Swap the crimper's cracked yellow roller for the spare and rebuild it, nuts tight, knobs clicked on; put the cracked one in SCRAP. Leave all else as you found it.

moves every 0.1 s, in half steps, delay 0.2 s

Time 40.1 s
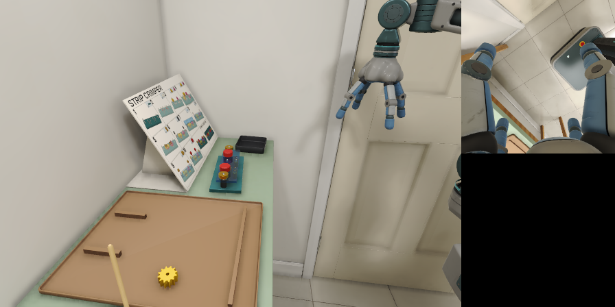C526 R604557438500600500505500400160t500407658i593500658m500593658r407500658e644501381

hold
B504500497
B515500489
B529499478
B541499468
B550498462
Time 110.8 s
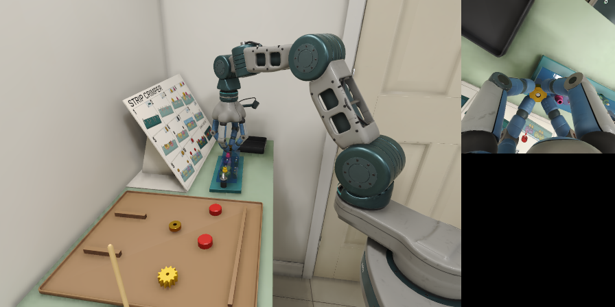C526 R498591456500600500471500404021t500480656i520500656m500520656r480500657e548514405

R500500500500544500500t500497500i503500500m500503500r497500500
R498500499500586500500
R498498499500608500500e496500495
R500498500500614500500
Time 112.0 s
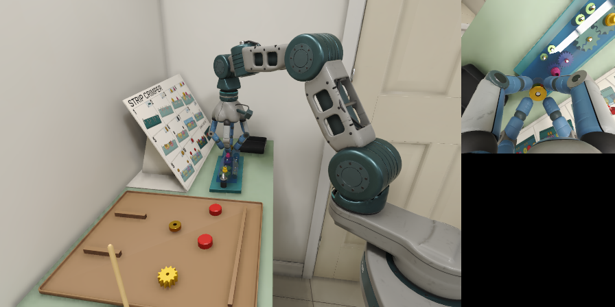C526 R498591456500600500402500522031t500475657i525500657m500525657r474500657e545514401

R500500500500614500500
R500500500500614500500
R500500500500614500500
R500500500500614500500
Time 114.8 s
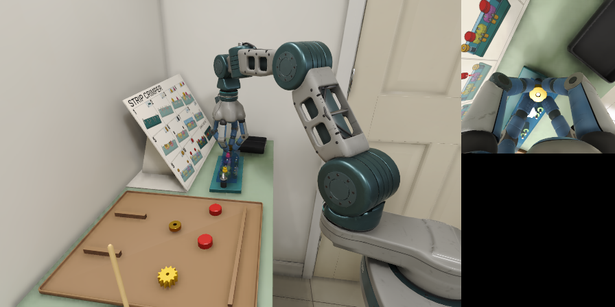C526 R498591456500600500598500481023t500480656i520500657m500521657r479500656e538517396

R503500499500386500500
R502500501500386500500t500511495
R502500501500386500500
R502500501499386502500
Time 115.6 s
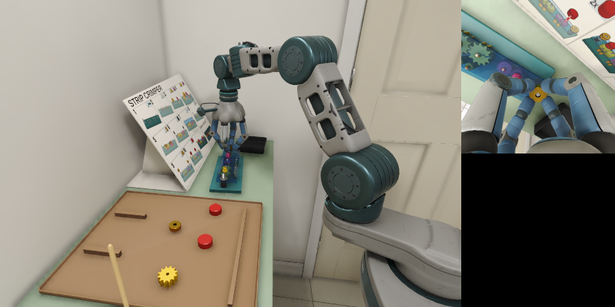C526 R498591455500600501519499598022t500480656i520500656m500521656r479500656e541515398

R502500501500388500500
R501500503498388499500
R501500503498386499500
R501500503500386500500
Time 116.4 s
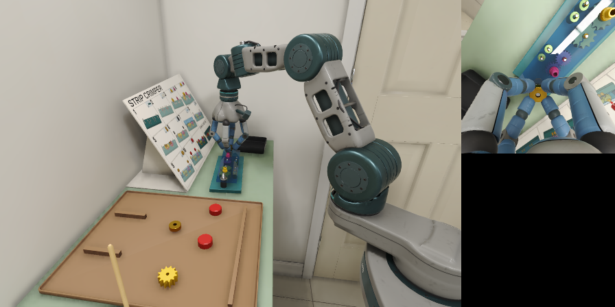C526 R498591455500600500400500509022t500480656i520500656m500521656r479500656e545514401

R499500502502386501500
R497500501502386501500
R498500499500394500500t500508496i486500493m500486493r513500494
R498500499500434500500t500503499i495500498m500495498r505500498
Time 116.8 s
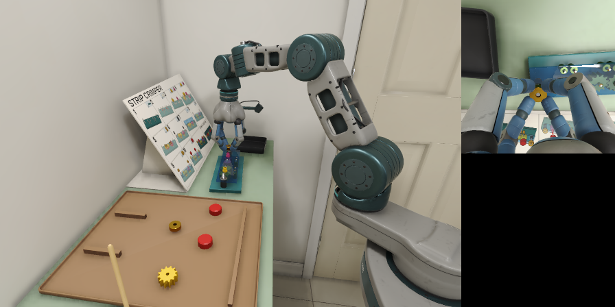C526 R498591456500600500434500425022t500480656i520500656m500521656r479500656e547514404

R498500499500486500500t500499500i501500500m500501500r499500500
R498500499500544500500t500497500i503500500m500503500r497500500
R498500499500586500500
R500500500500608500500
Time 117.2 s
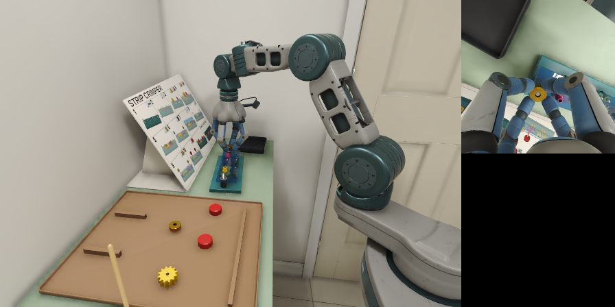C526 R498591456500600500453500412025t500479656i522500657m500522657r478500656e548514404

R500498500500612500500r500500499
R500500500500614500500r501500500e495498497
R500500500500614500500
R502500501500614500500
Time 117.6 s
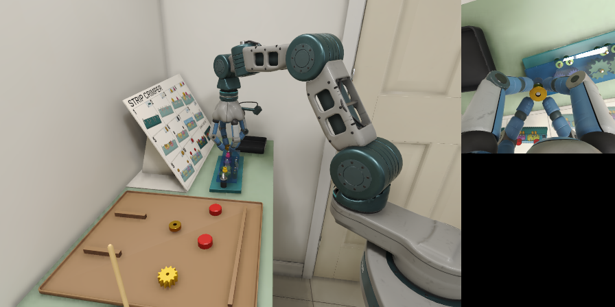C526 R498591455500600500402500480029t500477656i523500657m500524656r477500656e546514402

R502498501500614500500t500499500i502500500m500501500r499500500
R500498500500614500500
R500500500500614500500t500498501r498500501
R500500500500614500500i502500501m500501501r498500501
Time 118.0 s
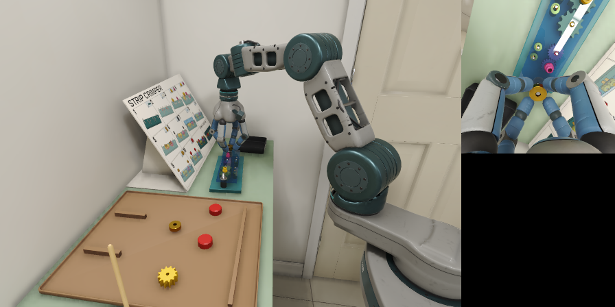C526 R498590456500600500420500560030t500476656i525500657m500525656r476500656e544514401

R500500500500614500500t500498501m500501501r498500501
R500500500500612500500m500501501r498500501
R500500500500612500500m500501500
R500498500500614500500m500501500
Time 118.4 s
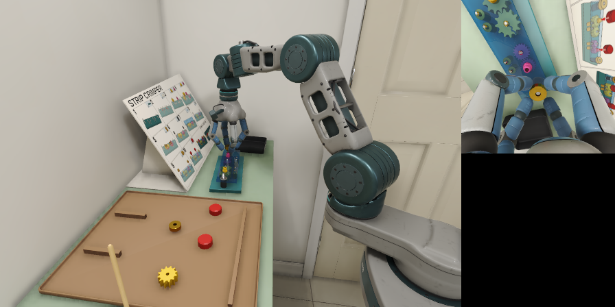C526 R498591456500600500480500598033t500474657i526500657m500526657r475500657e542514399

R500498500500614500500
R500500500500614500500
R500502500500614500500
R500500500502614501500
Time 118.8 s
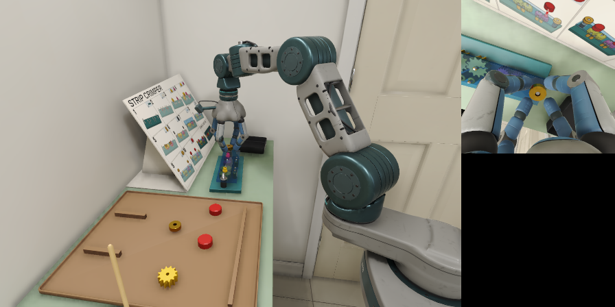C526 R498590456500600500568500574034t500474657i526500658m500527657r474500657e540516398

R500498500502614501500
R500498500500612500500
R500500500500612500500
R500502500500614500500
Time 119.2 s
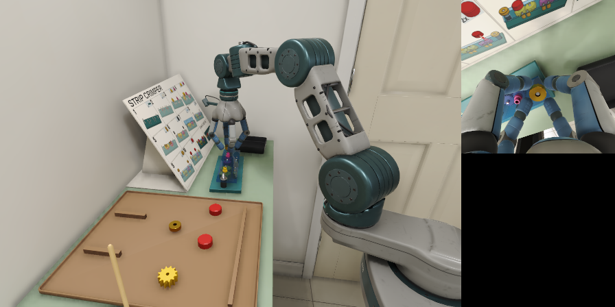C526 R498590456500600500600500509034t500474657i526500658m500527657r474500657e539516397

R501500498500606500500
R500500500500568500500
hold
hold
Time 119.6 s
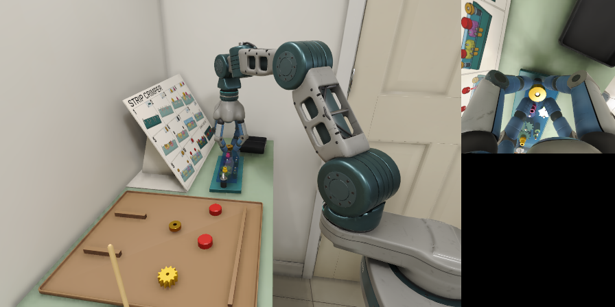C526 R498591456500600500576500435034t500474657i526500658m500527657r474500657e537518395

hold
Rt500505500i495500500m500495500r505500500
R500500500500496500500
R500500500500492500500t500505500i495500500r505500500
R500500500500484500500t500501500i499500500m500499500r501500500
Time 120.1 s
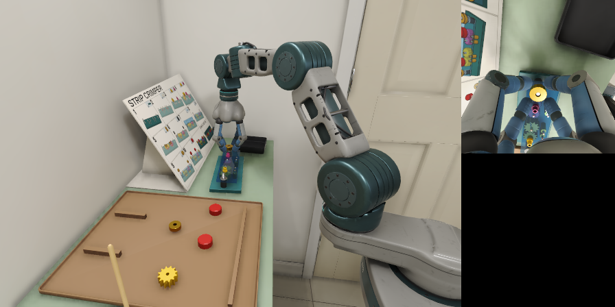C526 R498591456500600500575500434032t500475657i526500658m500526657r474500658e537518395

R500500500500454500500t500504498i493500497m500494497r507500497
R500500500500420500500t500507497i488500495m500489495r512500495
R500500500500398500500t500509496i486500493m500487494r514500493
R500500500500390500500t500509496i485500493m500486494r515500493
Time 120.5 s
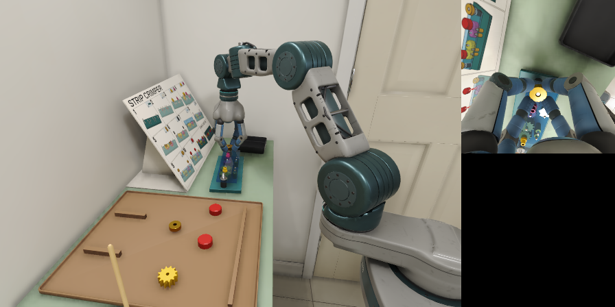C526 R498591456500600500585500447024t500479657i521500657m500522657r478500658e538517396

R500500500500386500500t500510495i484500491m500484492r517500491
R500500500500386500500t500511494i482500490m500482491r519500490
R502500501500386500500t500512494i481500490m500481490r520500489
R502500501500386500500
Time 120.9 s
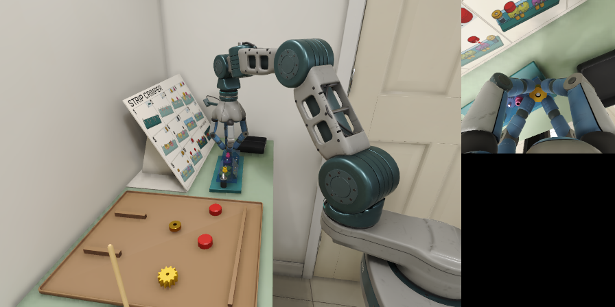C526 R498591456500600500597500523021t500480656i520500657m500520656r480500657e539516397

R502500501500386500500
R502500501500386500500
R502500501500388500500
R502500501500388500500
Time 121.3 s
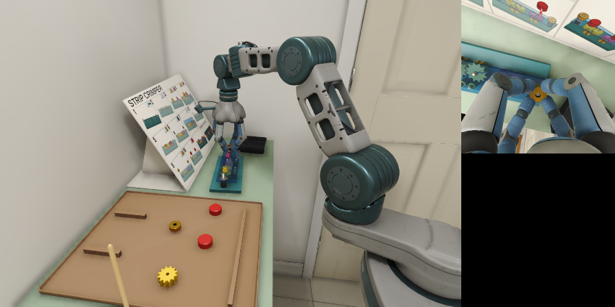C526 R498591456500600500548500588020t500481656i519500656m500520656r480500657e540515398

R502500501500386500500
R502500501498386499500
R501500503498386499500
R501500503500386500500
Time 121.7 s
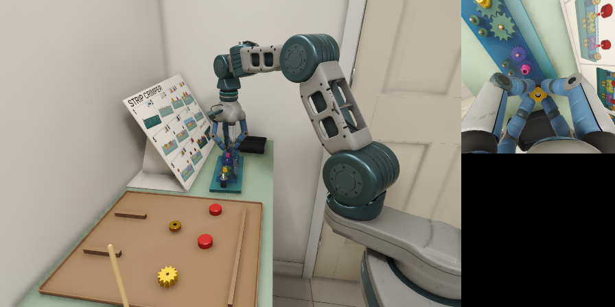C526 R498591455500600501458499591020t500481656i519500657m500520656r480500657e543514400

R499500502500386500500
R499500502500386500500
R499500502500386500500
R499500502500386500500
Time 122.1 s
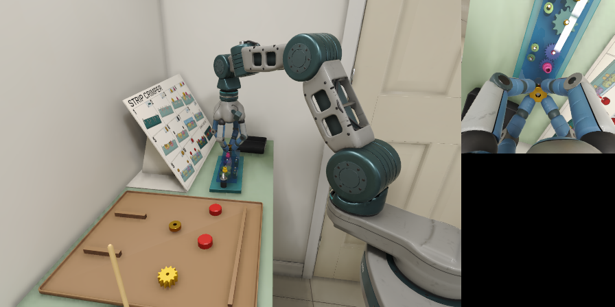C526 R498591455500600500408500539020t500481656i519500657m500520656r480500657e544514401

R499500502500386500500
R500500500500386500500
R498500499500386500500
R498500499500394500500t500508496i486500493m500486493r515500493
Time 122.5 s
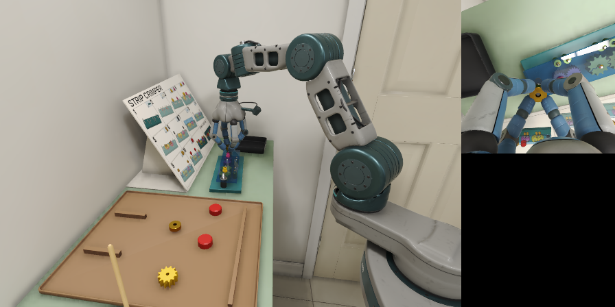C526 R498591456500600500414500448020t500481656i519500657m500520656r480500656e547514403

R498500499500434500500t500503499i495500498m500495498r505500498
R500500500502486501500t500499500i501500500m500501500r499500500
R500500500502544501500t500497500i503500500m500503500r497500500
R498500499500586500500t500497500i503500500m500503500r497500500
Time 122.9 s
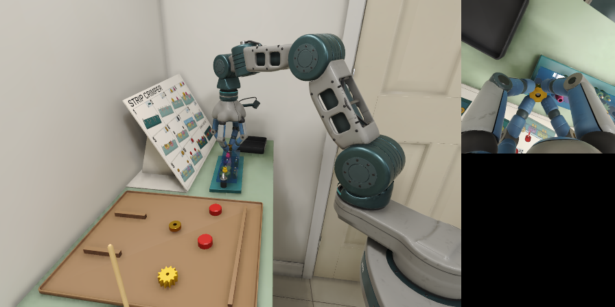C526 R498591456500600500458500409021t500480656i520500657m500520656r480500657e547514405

R498500499500608500500
R500498500500614500500
R500498500500614500500t500499500
R500500500500614500500i501500500r499500500
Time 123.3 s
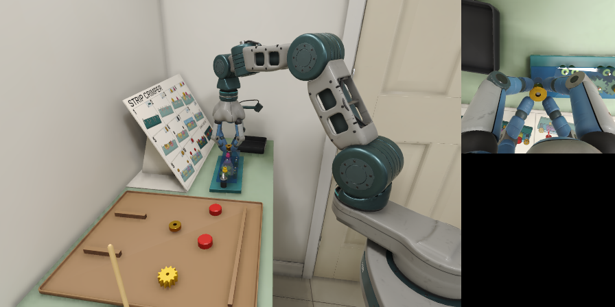C526 R498591456500600501413500451028t500477657i524500657m500524657r476500657e546514402

R500500500500614500500t500498500i502500500m500501500r498500500
R502498501500614500500i503500500m500502500
R502498501500614500500t500498501m500502501
R500500500500614500500r499500501
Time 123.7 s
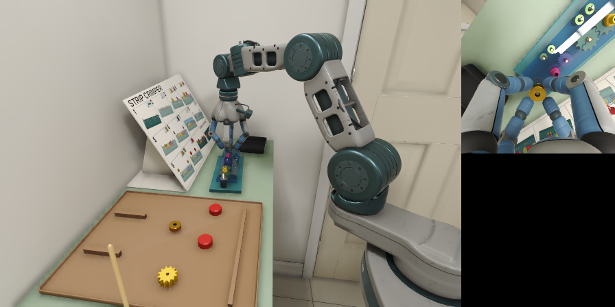C526 R498590456500600501405500532030t500475657i525500657m500524657r475500657e544514401

R500500500499612502500
R500500500500612500500m500501500r499500500
R502500501500614500500
R500500500500614500500
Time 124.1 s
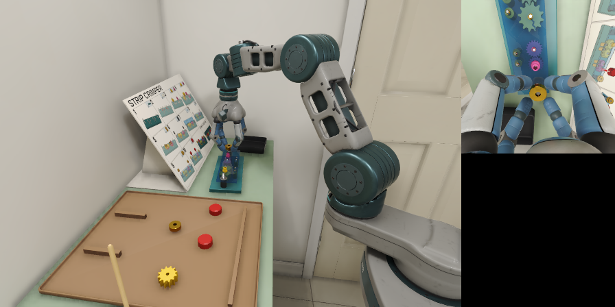C526 R498590456500600500451500587034t500474658i526500657m500526658r474500658e542514399

R500498500500614500500
R500500500500614500500
R500500500500614500500
R500500500500614500500
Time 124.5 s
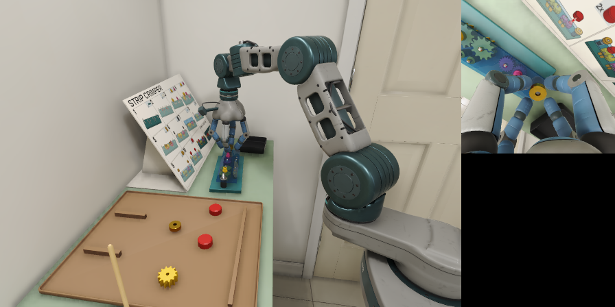C526 R498590456500600500542500591034t500474658i526500657m500527657r473500657e540516398

R498500499500612500500
R500500500500612500500
R500500500503614499500
R500500500501614498500
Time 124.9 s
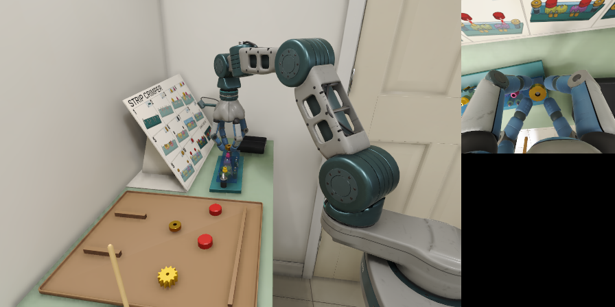C526 R498590456500600499595500530034t500474658i526500657m500527657r473500657e539517397

R498500499500614500500
R500500500500606500500
R500498500500568500500
R500500500
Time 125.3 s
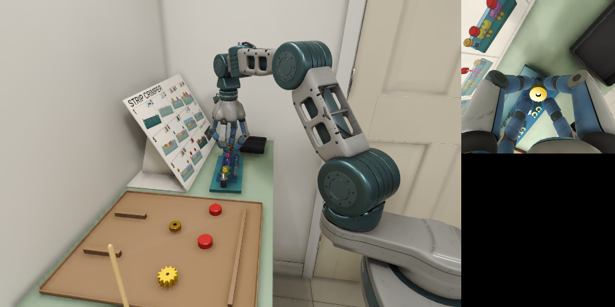C526 R498590456500600500591500458034t500474658i526500657m500527657r473500657e537518396

hold
hold
hold
R500500500500498500500t500505500i496500500m500495500r504500500
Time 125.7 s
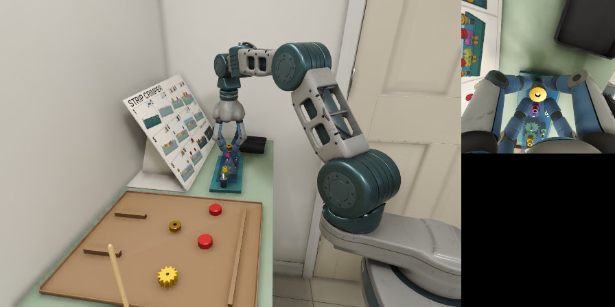C526 R498590456500600500575500433034t500474658i526500657m500527657r473500657e537518395

R500500500500496500500
R500500500500494500500t500505500r504500500
R500500500500486500500t500503500i496500500m500496500r504500500
R500500500500454500500t500503499i497500499m500496499r504500499
R500500500500418500500t500508496i490500495m500489495r511500495
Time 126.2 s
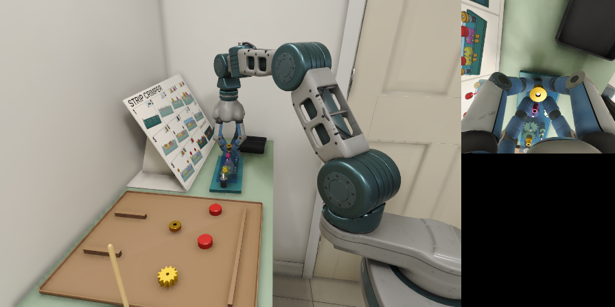C526 R498590456500600500576500435026t500478658i523500657m500523657r477500657e537518395

R502500501500398500500t500512494i484500492m500482491r517500492
R500500500500390500500t500513493i482500490m500480489r519500490
R502498501500386500500
R502500501500386500500i483500491
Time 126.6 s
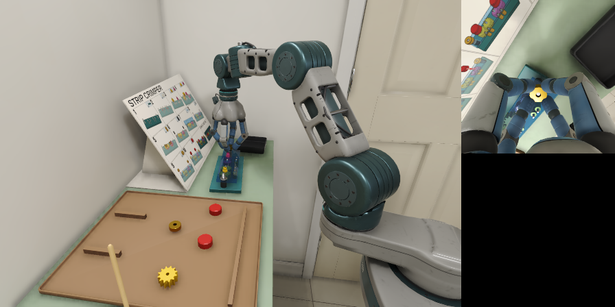C526 R498591456500600500600500491021t500481657i520500656m500520657r480500656e538517396

R502500501500386500500
R502500501499386502500
R502500501499386502500
R502500501500386500500
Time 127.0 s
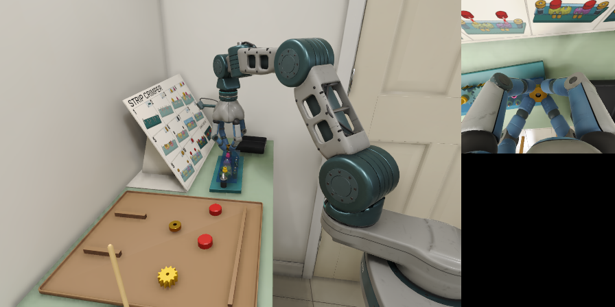C526 R498591455500600500573500568020t500481656i520500656m500520657r480500656e539516397

R502500501500386500500
R501498503500388500500
R499498502500388500500
R499500502500386500500
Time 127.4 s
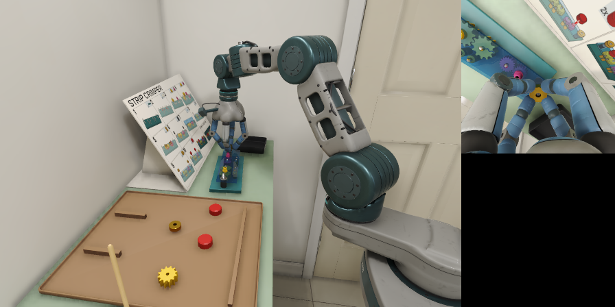C526 R498591455500600500508500600020t500481656i520500656m500520657r480500656e541515398

R499500502500386500500
R499498502500386500500
R499498502500386500500
R499500502500386500500
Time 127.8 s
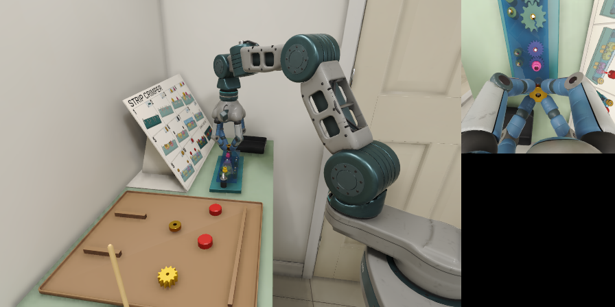C526 R498591455500600500425500566020t500481656i520500656m500520656r480500656e543514400

R500500500500386500500
R500500500500386500500
R498500499500386500500
R498498499500386500500
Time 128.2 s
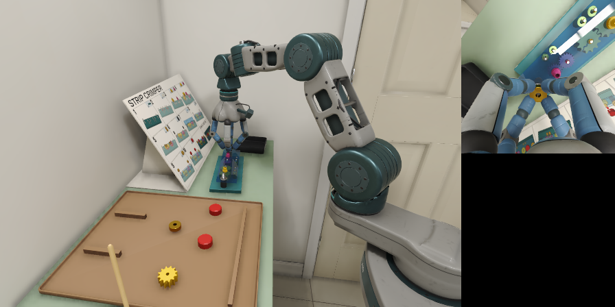C526 R498590456500600500400500499020t500481656i520500656m500520657r480500656e545514402

R498498499500386500500
R500500500500386500500
R500500500500386500500
R498500499500386500500
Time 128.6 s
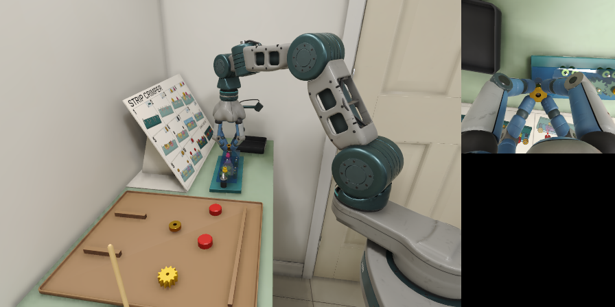C526 R498590456500600500434500425020t500481656i520500656m500520656r480500656e547514403

R498500499500386500500
R500500500500394500500
R500498500500432500500
R500496500
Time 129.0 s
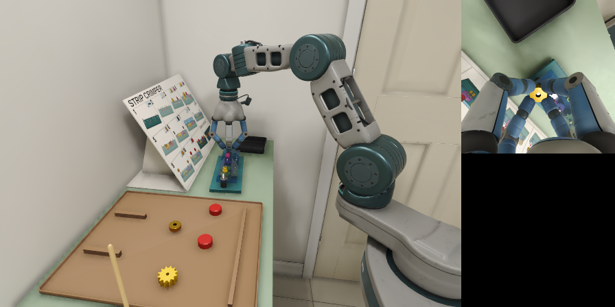C526 R498590456500600500512500401020t500481656i520500656m500520657r480500656e548514405

R500494500
hold
R502496501
R502498501500500500500
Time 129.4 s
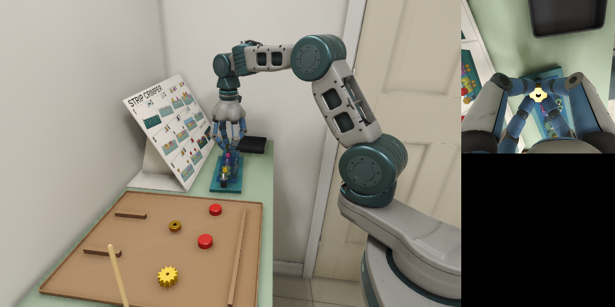C526 R498590456500600500541500409020t500481656i520500656m500520657r480500656e549515406

hold
hold
R500494500
R500486500
